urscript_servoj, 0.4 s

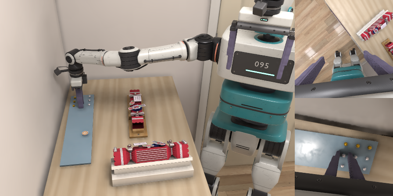R joints 86 50 106 48 -97 -78 -39, 222 -785 21, 0 0 -100, -85 -53 0, 26. L joints 149 0 -109 60 149 -106 59, 372 -13 459, 0 0 -100, 0 -100 0, 128. Torso joints 381. Base. Camera 1179 25 856, -76 -35 -55, -42 91 0
servoj([1.5004, 0.8644, 1.8546, 0.8293, -1.6889, -1.3693, -0.6767]) # right
rq_move(203) # right
servoj([2.5992, 0.0039, -1.9056, 1.0542, 2.6080, -1.8527, 1.0216]) # left
rq_move(0) # left
set_torso([0.381])
set_base([0.000, 0.000, 0.0000])

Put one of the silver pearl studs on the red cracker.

servoj([1.4990, 0.8653, 1.8554, 0.8265, -1.6883, -1.3688, -0.6755]) # right
rq_move(255) # right
set_base([0.000, 0.000, -0.0001])
